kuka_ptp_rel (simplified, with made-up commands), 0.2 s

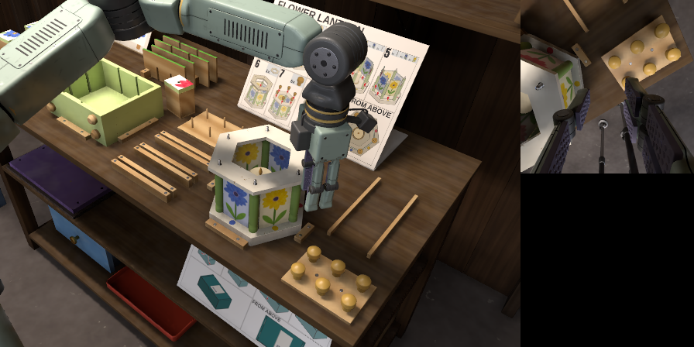R joints 17 110 91 91 70 89 -50, 461 -485 175, 0 1 -100, -85 -53 0, 38. Torso joints 618. Camera -140 -526 701, 75 17 -64, 25 -97 4

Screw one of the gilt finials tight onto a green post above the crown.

PTP_REL {A1 2.18, A2 -1.22, A3 4.62, A4 -0.34, A5 1.34, A6 -4.08, A7 -18.22}
